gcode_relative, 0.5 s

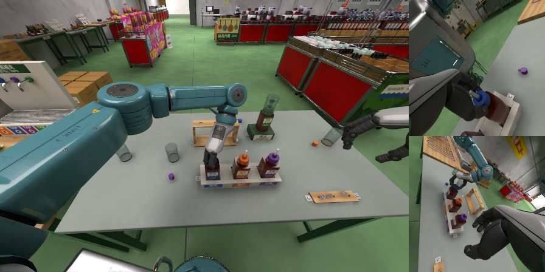R 437 -311 1093, 0 0 -100, 57 82 0, 44, tips 14 17 124, 24 76 125, 6 76 126. L 444 47 945, 0 0 -100, 99 -16 0, 27, tips 15 -25 124, 24 -69 125, 6 -66 125. Base. Head 12 45. Camera 157 17 1342, 70 15 -70, 21 -98 0

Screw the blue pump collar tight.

T1 G91 G1 X0.0 Y0.0 Z0.0 A0.0 B0.0 C0.0 S44.6
T2 G91 G1 X0.5 Y-0.5 Z-0.2 A-0.4 B-0.1 C2.8 S32.2
T2 M100 (thumb) -1.1 15.2 3.2
T2 M100 (index) 1.1 -11.0 2.5
T2 M100 (middle) 0.1 -6.9 2.1
